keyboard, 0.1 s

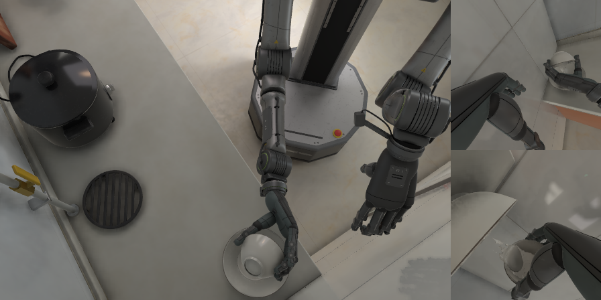R 84 940 51, -63 -15 -76, 77 -5 -63, 106, tips 12 -4 149, 27 124 148, 4 117 152, -17 109 148, -34 124 122. L 311 823 173, 0 100 0, 22 0 98, 114, tips 18 13 147, 25 -124 148, 5 -124 149, -15 -125 145, -33 -123 122. Camera 1918, 0 94 33, 100 0 0

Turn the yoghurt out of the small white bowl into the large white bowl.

R> d1 r4 w2 k3 q2 j2 x15
